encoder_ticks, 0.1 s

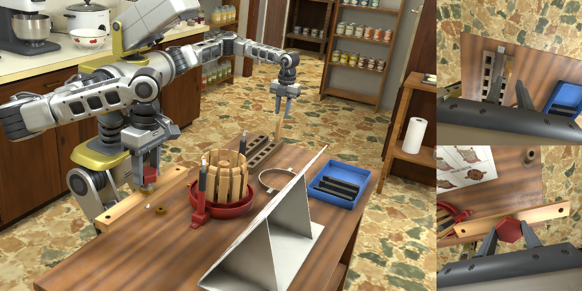R joints 116 74 -93 101 -79 110 -150, 386 -393 279, 0 0 -100, -3 -100 0, 48. L joints 124 78 -124 93 -83 88 100, 406 468 163, 0 0 -100, 100 -4 0, 29. Torso joints 390. Base. Camera 891 -1066 764, -40 81 -44, 88 47 7
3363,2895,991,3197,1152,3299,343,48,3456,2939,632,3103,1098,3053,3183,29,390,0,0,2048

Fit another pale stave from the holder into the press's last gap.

3365,2894,992,3197,1153,3302,344,38,3424,2944,623,3106,1086,3014,3182,29,390,0,0,2048
